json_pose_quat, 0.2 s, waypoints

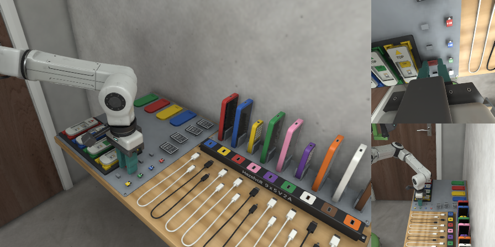R 662 60 19, 0 0 -100, 1 -100 0, 25. Base. Camera 364 -412 544, 61 54 -58, 67 -74 2
{"arm": {"position": [0.662, 0.060, 0.019], "rotation": [0.001, -1.000, -0.004, 0.001], "gripper": 0.025}, "base": [0.000, 0.000, 0.000]}

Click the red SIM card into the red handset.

{"arm": {"position": [0.663, 0.061, 0.021], "rotation": [0.001, -1.000, -0.004, 0.000], "gripper": 0.022}}
